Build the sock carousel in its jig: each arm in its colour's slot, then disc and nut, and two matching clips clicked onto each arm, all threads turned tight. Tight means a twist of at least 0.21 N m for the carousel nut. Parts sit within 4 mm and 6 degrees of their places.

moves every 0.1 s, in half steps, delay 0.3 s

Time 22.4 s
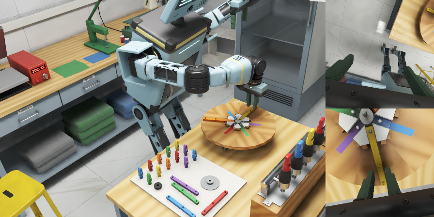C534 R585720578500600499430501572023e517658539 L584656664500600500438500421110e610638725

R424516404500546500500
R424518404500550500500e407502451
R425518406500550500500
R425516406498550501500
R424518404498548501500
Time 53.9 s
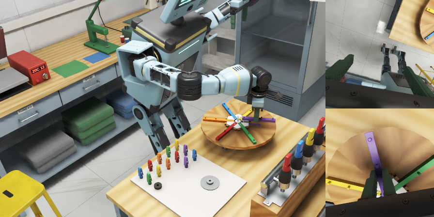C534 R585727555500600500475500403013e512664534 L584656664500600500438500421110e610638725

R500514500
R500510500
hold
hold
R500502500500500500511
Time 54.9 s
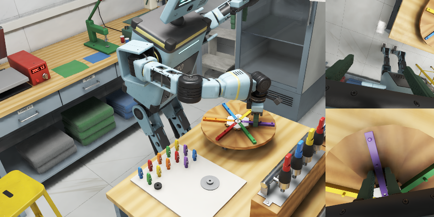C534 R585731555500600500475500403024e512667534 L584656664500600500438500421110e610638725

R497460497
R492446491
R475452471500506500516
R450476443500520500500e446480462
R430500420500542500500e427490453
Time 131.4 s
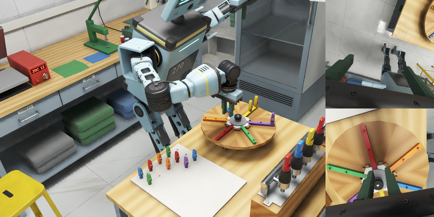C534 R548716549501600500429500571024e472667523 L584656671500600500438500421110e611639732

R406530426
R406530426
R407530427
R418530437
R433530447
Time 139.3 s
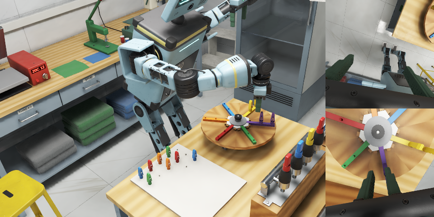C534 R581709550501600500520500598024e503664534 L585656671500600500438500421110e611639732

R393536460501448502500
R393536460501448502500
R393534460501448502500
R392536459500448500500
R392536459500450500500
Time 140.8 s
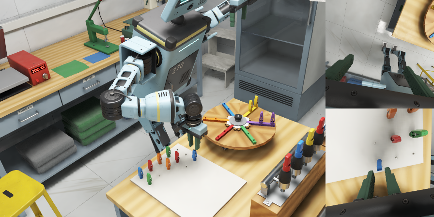C534 R514734525500600500430500571024e437673526 L584656671500600500438500421110e611639732

R500512500
R502526499500498500500
R500542500e504506499
R498550501e507506499
R500540500500500500500
R500524500
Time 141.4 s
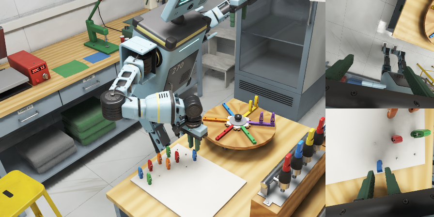C534 R514738525500600500429500571024e437674525 L584656671500600500438500421110e611639732

R500510500
hold
hold
R500500500500500500476
hold
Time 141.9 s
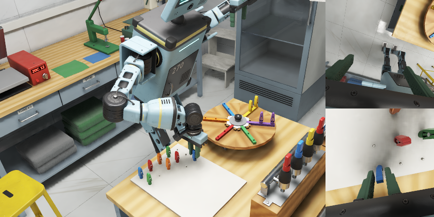C534 R514745525500600500429500570024e438675525 L584656671500600500438500421110e611639732

hold
hold
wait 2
R500484500
R501462502
R507432508
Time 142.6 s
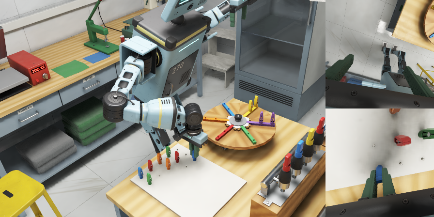C534 R514745525500600500429500570012e438675525 L584656671500600500438500421110e611639732

R514410522500496500500
R531410550500482500500
R546426577501466502500
R558452593501456502500e580482485
R564470603500452500500
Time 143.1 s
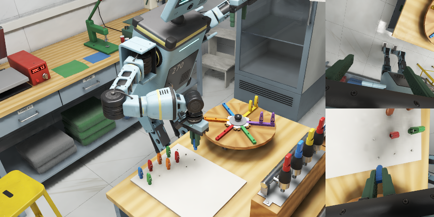C534 R517727531501600500425501566012e440671525 L584656671500600500438500421110e611638732

R565478608500448500500
R564478609500448500500
R564480606502450499500e614486512
R564478606502450499500
R565478608503448500500
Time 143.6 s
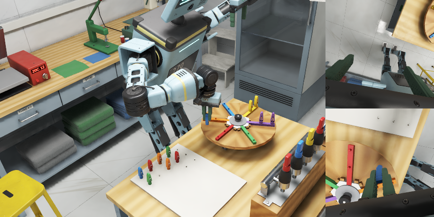C534 R534717559500600499403500526012e467668522 L584656671500600500438500421110e611639732

R564482606501450502500
R560486599500460500500
R551492586502474499500e588488548
R535504558502486499500
R518514530
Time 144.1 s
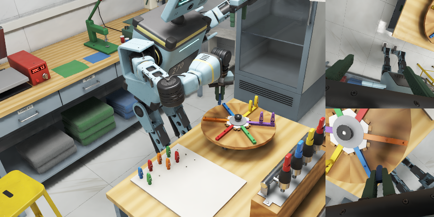C534 R552712587499600499402499480012e499665532 L585656671500600500438500421110e611639732

R506512510
hold
R500500500
hold
R500502500
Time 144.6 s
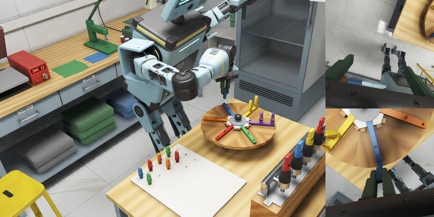C534 R557713596500600500403500474012e508665537 L584656671500600500438500421110e611639732

R500514500
R498528501
R498534501
R500532500
R500526500
R499524498
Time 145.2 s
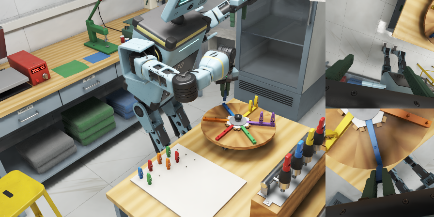C534 R557719596500600500403500474012e508668537 L584656671500600500438500421110e611639732

R499522498
R499522498
R500522500
hold
hold
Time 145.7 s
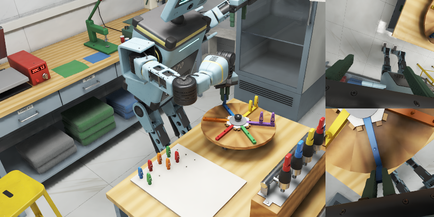C534 R557722596501600500403500474012e507670537 L584656671500600500438500421110e611639732

hold
R499512498
R499504498501500502512
R500502500
R500500500500500500500
hold
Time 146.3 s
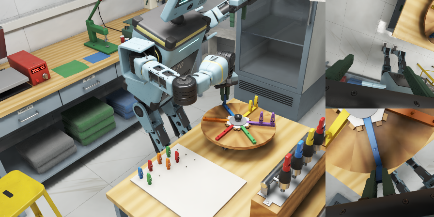C534 R557722596500600500403500474012e507670537 L584656671500600500438500421110e611639732

R500496500
R500486500
R499468498
R499440498
R496422495
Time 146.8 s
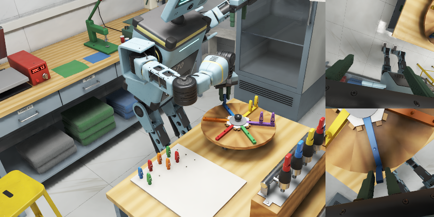C534 R557722596500600500403500474024e507669537 L584656671500600500438500421110e611639732

R477430477
R455454457500502500500
R432484437500510500500e415490455
R417508424501516502500e393504450
R410520419500524503500e380516454
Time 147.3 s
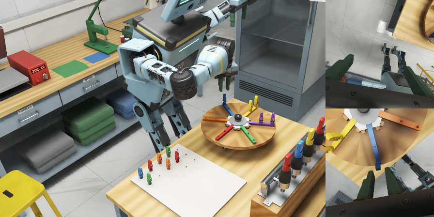C534 R553706593500600500403500475024e501661534 L585656671500600500438500421110e611639732

R410526419498530501500e372520463
R413524419500530500500e364518476
R413526419500530500500e360516490
R413524419498532501500
R413526419500532503500
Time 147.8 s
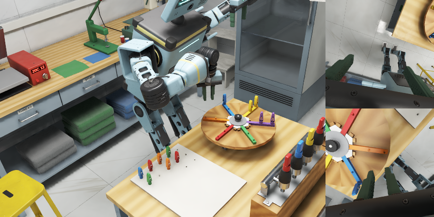C534 R530709572500600500400500495024e467665523 L584656671500600500438500421110e611639732

R412526421501532502500
R413524419500532500500
R413524419498532501500
R413524419498532501500
R413524419498532501500
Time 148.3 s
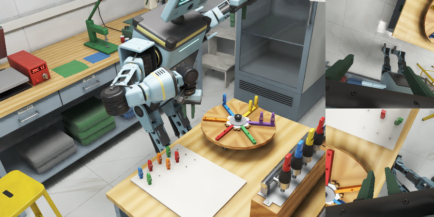C534 R506716549500600501403500525024e429669528 L584656671500600500438500421110e611639732

R413526419498532501500
R413526419500532500500e431500552
R413524419500530500500
R413524419498528501500
R416526422498524501500
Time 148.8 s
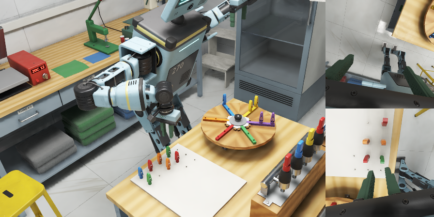C534 R482723527500600500415500553024e405668543 L584656671500600500438500421110e611639732

R425526430498516501500
R439526442498508501500e486502515
R464526465499504498500
R485524486
R497514497498500501500
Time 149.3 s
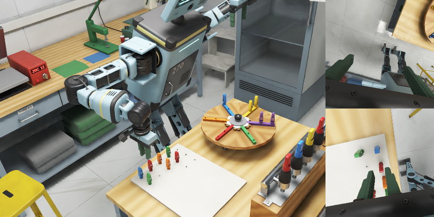C534 R459730507500600500429500570024e397667551 L584656671500600500438500421110e611639732

R500504500
hold
hold
R503512500
R503526500
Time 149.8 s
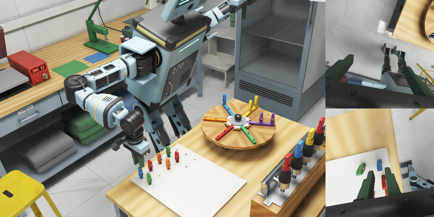C534 R456734503500600500429500571024e397667551 L584656671500600500438500421110e611639732

R500542500
R498550501
R500540500
R500522500
R500508500
